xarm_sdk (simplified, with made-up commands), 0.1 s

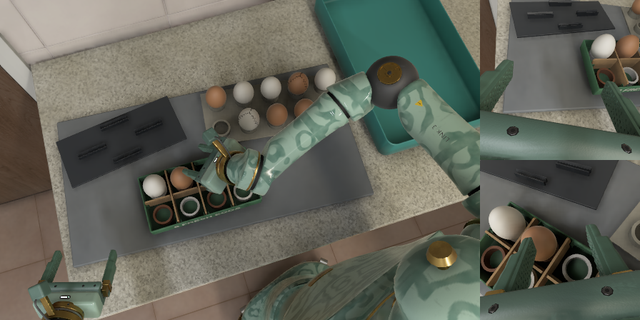R 506 64 124, 65 30 -70, 42 -91 0, 58. L 448 364 172, 69 -49 -53, -57 -82 0, 100. Base. Camera 188 166 1044, 27 -19 -94, -58 -81 0
right.set_servo_cartesian([506.2, 64.1, 123.8, 179.8, -45.7, 24.9])
right.set_gripper_position(447)
left.set_servo_cartesian([448.3, 364.4, 172.0, 179.7, -57.7, -34.7])
left.set_gripper_position(775)
base.move(0.0, 0.0, 0.0)

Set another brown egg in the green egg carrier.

right.set_servo_cartesian([500.4, 8.8, 128.2, 179.6, -45.4, 23.6])
left.set_servo_cartesian([448.3, 363.6, 172.2, 179.9, -57.7, -34.9])
base.move(0.0, -0.2, 0.0)
